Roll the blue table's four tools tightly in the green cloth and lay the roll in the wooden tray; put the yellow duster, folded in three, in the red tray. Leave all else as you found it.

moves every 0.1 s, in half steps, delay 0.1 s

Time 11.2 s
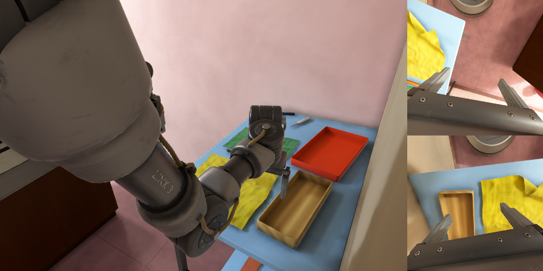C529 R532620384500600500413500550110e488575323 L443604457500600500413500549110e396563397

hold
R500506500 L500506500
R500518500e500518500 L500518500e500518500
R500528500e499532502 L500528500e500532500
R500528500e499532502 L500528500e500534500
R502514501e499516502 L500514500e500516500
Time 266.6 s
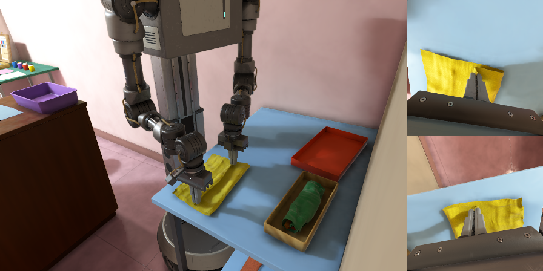C529 R484649406500600501419500558002e435590467 L520650458500600500582499442002e541591532

hold
hold
hold
hold
hold
R495478504 L494478506497500501500
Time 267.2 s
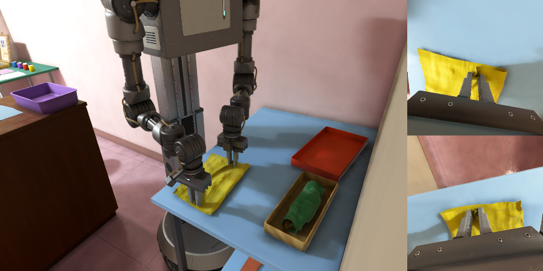C529 R483650407500600500419500558015e434590467 L520650458500600500582500442015e541591532

R484456511500500500521 L485456512497500501521
R461458530 L461458530496500500500
R437472546498500499500 L438472544493500500500
R425486553 L427488554
R428496552 L428496552
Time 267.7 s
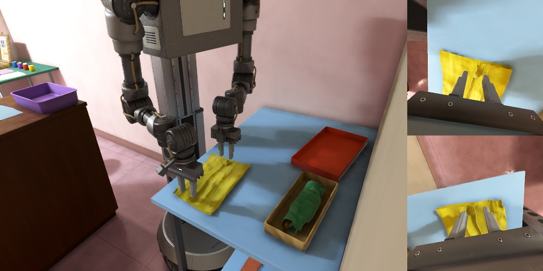C529 R475643412500600500419500558036e430588476 L512643464500600496582498442036e542591537

R442500542500500500500 L441500543
R456502529 L458500530
R476502516500500500500 L479502515
L492500505
hold
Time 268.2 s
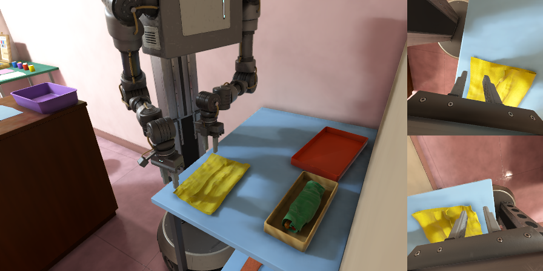C529 R461642422501600499419501558036e426582492 L498642474500600495582497442036e544591539

L500500500
hold
hold
R520504503500498500500 L500516507501498498500
R536510503 L500530512504498498500
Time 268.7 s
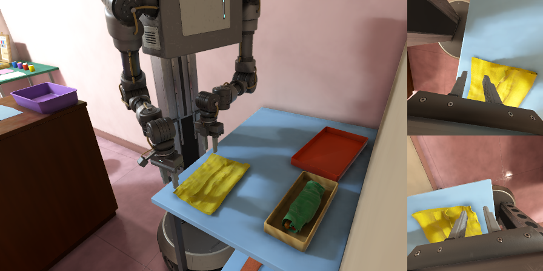C529 R462642422501600499418501558036e425583491 L498642474500600496582498443036e544591539

R529530502500496500500 L500538512506498499500
R515550502 L499538509506496499500
R503548502 L499534506
R502536501500498500490 L501526503500500500491
R506518499 L504516498
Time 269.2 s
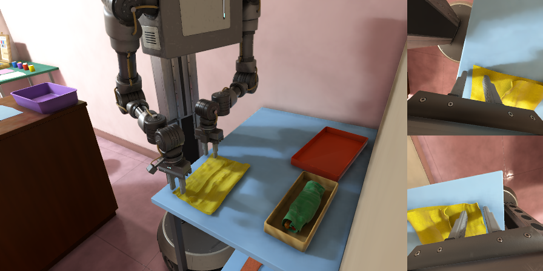C529 R467652422501600500417501556036e422584485 L498652476501600499583498444036e545591538

R507510497500500500482 L508512495500500500482
R508510495 L509512496502500501500
R506510494502500501491 L509512496502500501491
R509510494 L510512495502500501500
R506512494502500501495 L509512496502500501495
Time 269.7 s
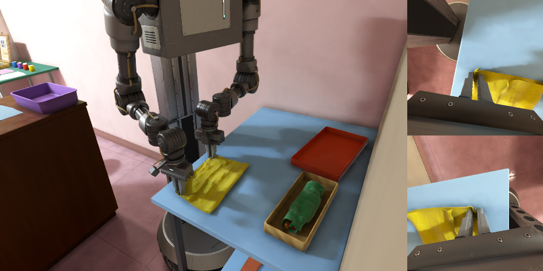C529 R469652421501600499417502556010e422585483 L500652475502600498583498444008e545591537

R507512493502500501495 L510512495
L509512496
hold
R502510497
L507512500500500500490
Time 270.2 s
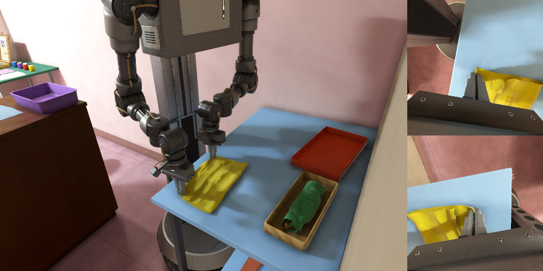C529 R470652421501600499417501556003e423585482 L500652475501600499583498445002e544591538

hold
hold
R506494494 L510494495
R512474488 L518474490
R521452480 L526450481494502501500
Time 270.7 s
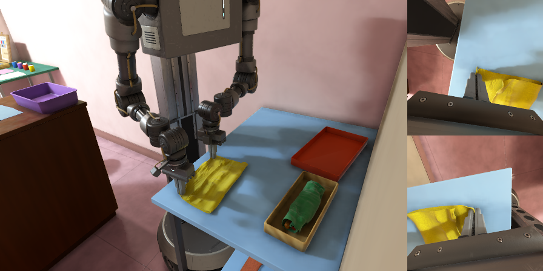C529 R470651420501600499417501556003e424586482 L502651474501600499583498445002e544591539

R531440477498500499500 L536440473491500504500
R546446467e526514457 L554448463489500503500
R559462454498500499500e536518438 L566464454490500501500
R566488447500500500500 L575488447497500498500
R566514447502500501500 L575512447504500498500
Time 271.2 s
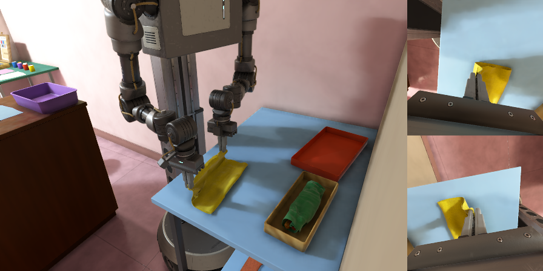C529 R482638411502600498417503556003e432589470 L515638465499600491583496445002e542591540

R556534455503500502500 L565534455509500496500
R543544465 L551546466511500497500
R530544478 L537546478510500499500
R516536489499500502512 L523538489507500500513
R506522494 L510522495
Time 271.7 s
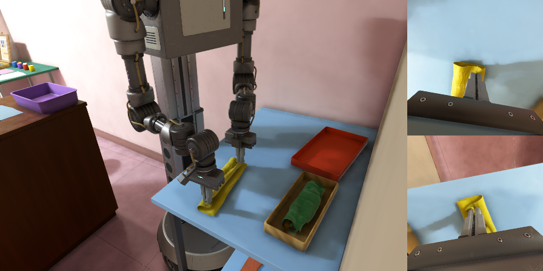C529 R494648402500600500417500556003e441591458 L528648455500600499583500444002e541591531

R501508498500500500500
hold
hold
hold
hold
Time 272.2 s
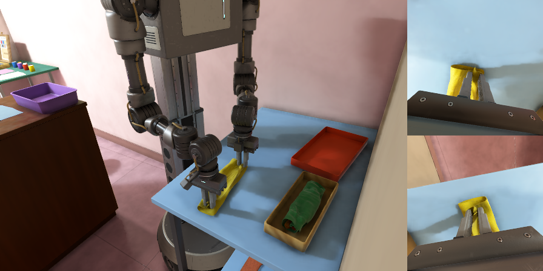C529 R495649402500600500417500556015e441591458 L529649455500600500583500444015e541591531

R500484500500500500531 L501484498500500500531
R503470499 L504468498497500501500
R509468496 L508468491
R513478494501500503500 L511480486497500501500
R510488495 L508490486
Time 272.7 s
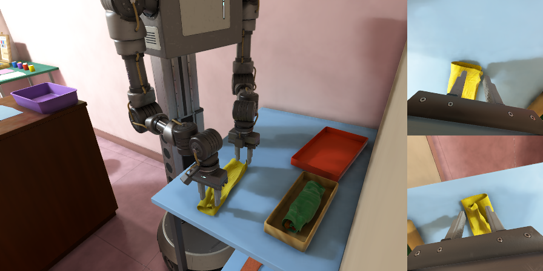C529 R496644401500600500417500556046e442591458 L530644453500600498583499444045e540591531

hold
R500500500
hold
hold
L515500483501500503488
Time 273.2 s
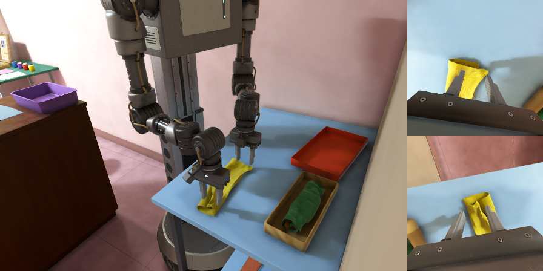C529 R497643401499600501417499556046e443591456 L531643452500600498583499444046e539590530

L528504470502500504500
L525524471505500503500
L516544482508500502500
L509546494506500501500
L503536499502500501491
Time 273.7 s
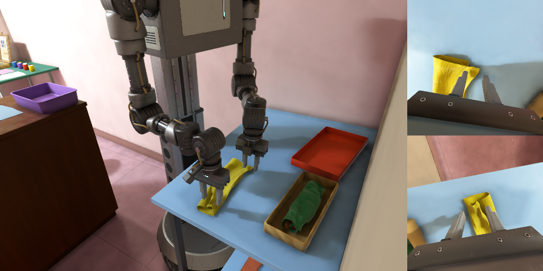C529 R497643401499600501417499556046e443591456 L536651447497600503583504444034e540590522

L498520503
L494512506500500500492
L491512506
L491512506498500499491
L489512510
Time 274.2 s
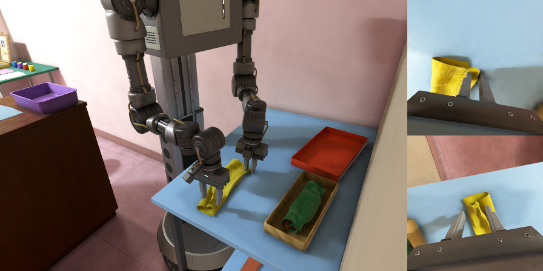C529 R497643401499600501417499556046e443591456 L535652448496600503583505444007e539589523

L493512507498500499495
L493512507501500498500
L496512507
hold
hold
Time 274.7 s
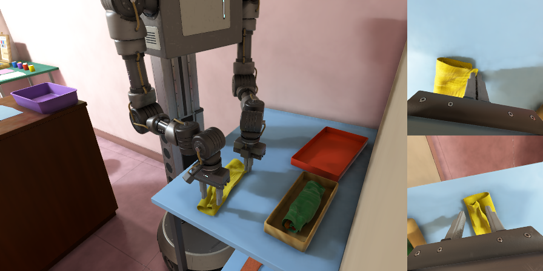C529 R497643401499600501417499556046e443591456 L534652448497600502583504444002e540590523

hold
L497498505
L493484507498500499500
L488472509
L482472517499500497500
L475484522499500497500
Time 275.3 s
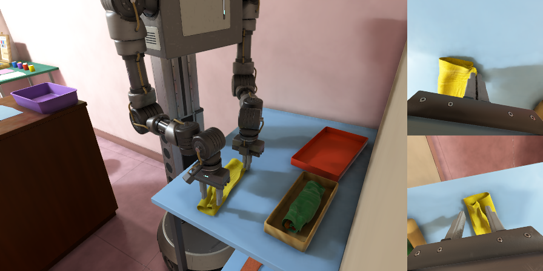C529 R497643401499600501417499556046e443591456 L532648450497600501583503444002e539590526

L473500525498500496500
L476510523
L484514518498500499500
L489510510
hold
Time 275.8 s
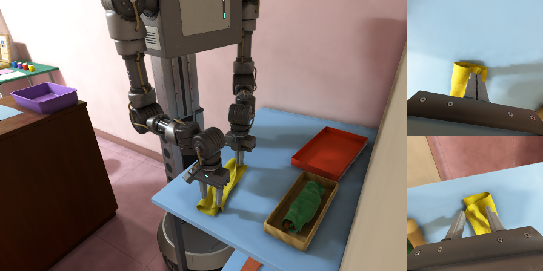C529 R497643401499600501417499556046e443591456 L526649455500600500583500444002e541591531

hold
L500500500
hold
R503500499500500500492
R517498499
R532500498502500501500
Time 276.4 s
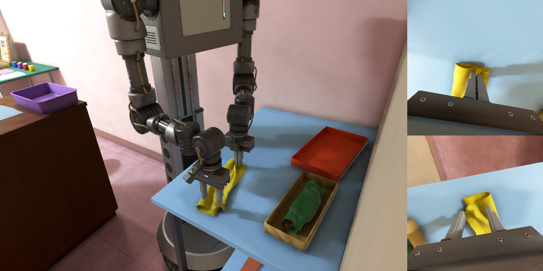C529 R497643401499600501417499556043e443591456 L526649456500600500583500444002e541591531

R530516497
R523532498502500504500
R510534499
R503528499500500500491
R496516502
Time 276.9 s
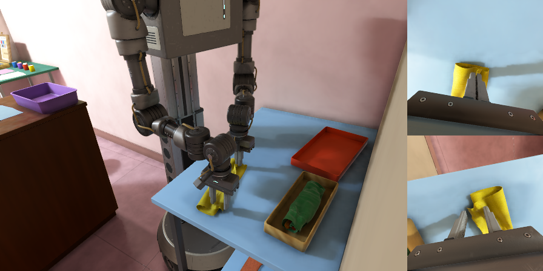C529 R503649400497600502417496556031e447591451 L526649456500600500583500444002e541591531

R495504504500500500490
R495500504
R495500504500500500491
R495500504
R495500504
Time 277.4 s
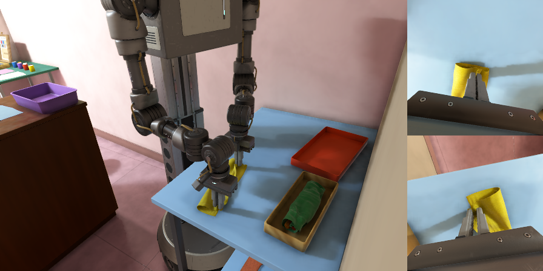C529 R502650401497600502417496556010e446591452 L526649456500600500583500444002e541591531

R496500502
hold
hold
R499500502500500500495
R499500502500500500495
R499500502500500500495
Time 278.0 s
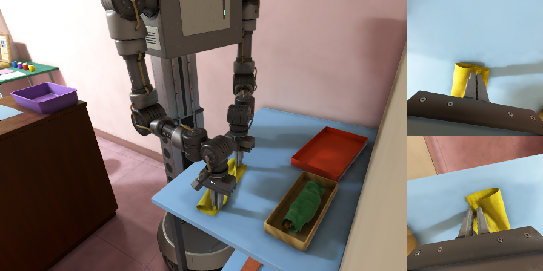C529 R501650402497600502417496556005e445591453 L526649456500600500583500444002e541591531

hold
hold
hold
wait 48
R491488504 L495484504498500499500
R479472508499500497500 L489470507496500500500
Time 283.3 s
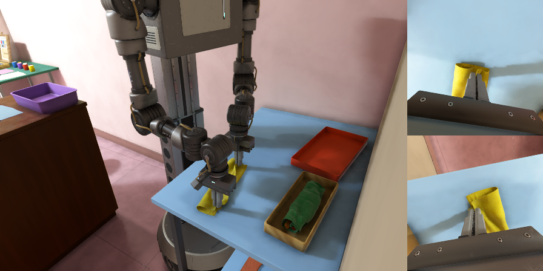C529 R501650402497600502417496556003e445591453 L526649456500600500583500444002e541591531

R467464515498500496500 L475462518491500499500
R458464523497500498500 L463462526490500501500
R450470528497500498500 L456470534490500501500
R446480530498500496500 L450482535493500503500
R443494531 L449498537499500502500
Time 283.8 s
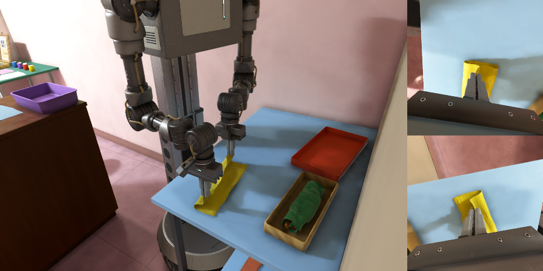C529 R490641407500600500417500556003e438591462 L517640462500600492583496444002e542591538

R445504532 L449508537503500502500
R446516530502500501500 L453518534507500500500
R450522528 L454524533507500500500
R458522523 L463522526507500500500
R471518517 L473516521507500500500
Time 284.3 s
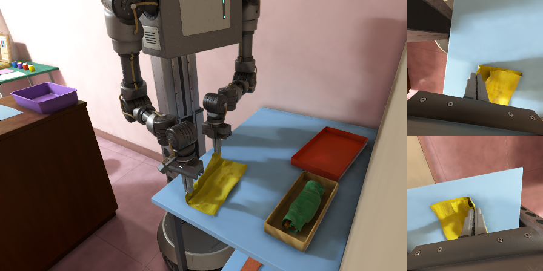C529 R475645415500600500417500556003e428588477 L504644471499600496583498444002e543591540

R485510509 L485508512
L497504505
hold
hold
R498500499
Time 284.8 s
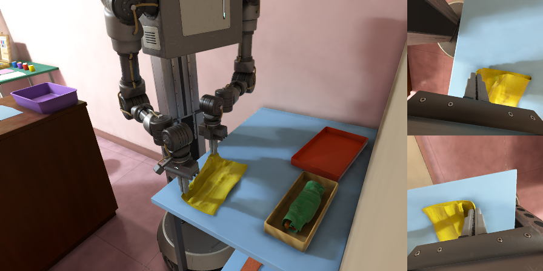C529 R474646417500600500417500556003e427587479 L502645473499600498583500444002e542591540

hold
R504498498 L507494497
R511494490 L519486488497500501500
R519490484 L530482478494500501500
R527488479 L541480471493500500500
R531492477 L548484468494500499500
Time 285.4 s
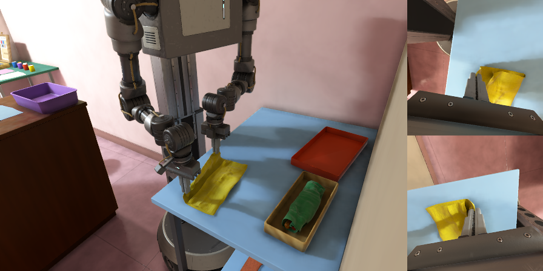C529 R476644414500600500417500556003e430588475 L506642470498600495583499444002e542591541

R532494475 L551490466
R535500474 L551498466
R535506474 L550506468501500498500
R531510477 L548516468504500498500
R529514480 L544526471508500498500
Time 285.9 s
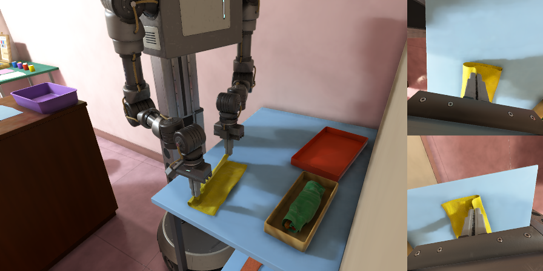C529 R484644409500600500417500556003e434590468 L518641462499600494583498444002e541591539

R524516484 L535532477508498498500
R517514487 L527530483507498497500
R510510492 L518520490504500498500
hold
hold
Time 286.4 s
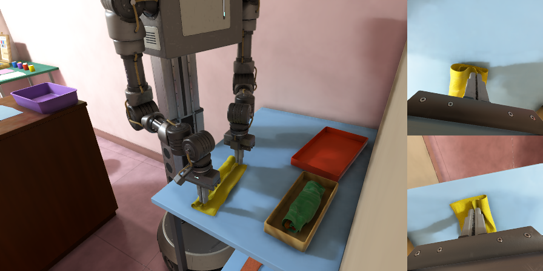C529 R490648405500600501417500556003e438591463 L527648456500600500583500444002e541591532

L499500502
hold
hold
R507502493 L504502498
R512506488 L509504496
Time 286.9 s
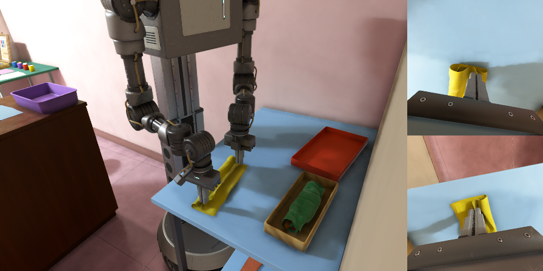C529 R490648405500600500417500556003e438591463 L527648456500600500583500444002e541591532

R512506488 L510504495
R507506493500500500512 L508504495500500500513
R505502496
hold
hold
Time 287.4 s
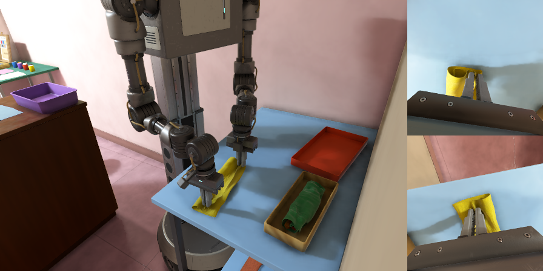C529 R493649403500600501417500556015e440591460 L528649455500600500583500444015e541591531

R499498502 L501498498
R500492500 L504492498
R504484498500500500507 L504482498500500500507
R505474496 L501474498497500501500
R507470497500500500524 L502472497496500500524
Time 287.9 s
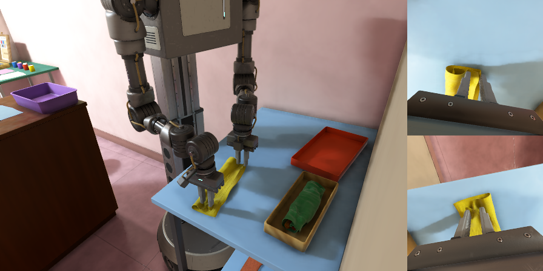C529 R493647402500600500417500556022e440591460 L529647454500600500583500444022e541591531

R521476492499500502500 L498478487496500500500
R534486486501500503500 L495486478496500502500
R526494485 L495494481
hold
hold
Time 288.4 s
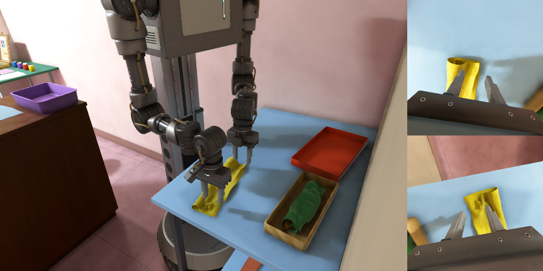C529 R498642400499600501417499556046e445591456 L528642451499600496583499444046e539590529

hold
R501500503
hold
R499510497502498501500 L500510500502498501500
R495522492502492504500 L498524499507494504500
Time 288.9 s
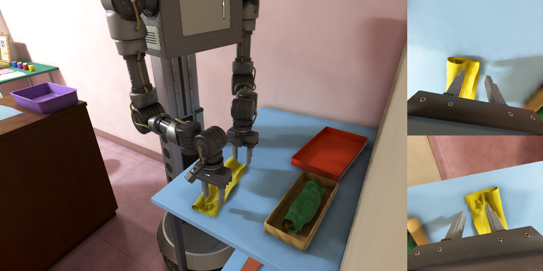C529 R498642400499600501417499556046e445591455 L528642451499600496583499444046e539590529

R495534492502490504500 L497534501509490505500
R495538492502490504500 L497538501510490504500
R497536493502494504500 L500536500506492501500
R499532497 L501530498
R498522503500500500489 L499520502500500500489
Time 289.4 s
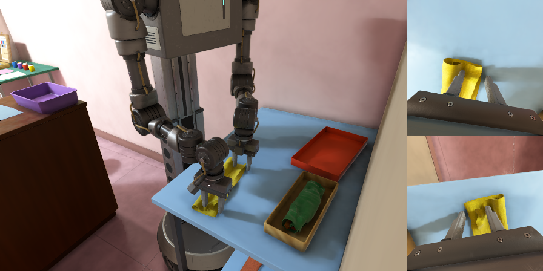C529 R497650398496600503413495550046e445591452 L528651451496600503587505451046e538590526

R493512507 L492514505
R489512507500498500480 L488514509500500500478
R490514505 L491514506500500500500
R490514505501500498490 L494514506500500500490
R486514508503500499490 L488514509500500500490
